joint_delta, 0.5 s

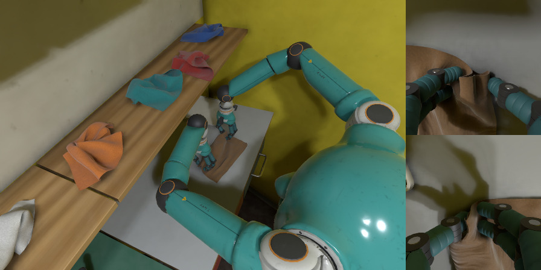R joints 111 53 -116 84 112 -56 -144, 544 -213 838, -1 1 -100, -99 -11 1, 5, tips 0 -11 146, 12 12 147, -12 11 148. L joints 89 24 -66 73 -105 90 72, 516 -13 838, 0 0 -100, 99 12 0, 33, tips 0 24 146, 12 -20 147, -12 -31 147. Torso joints 453. Base. Camera 50 418 1659, 50 -49 -71, -75 -66 -7

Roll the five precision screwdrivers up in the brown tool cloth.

R499499500498501500499495t500506499i500494499m500493499 L500499499499498498500493t500499500i500511500m500501500 B500500500
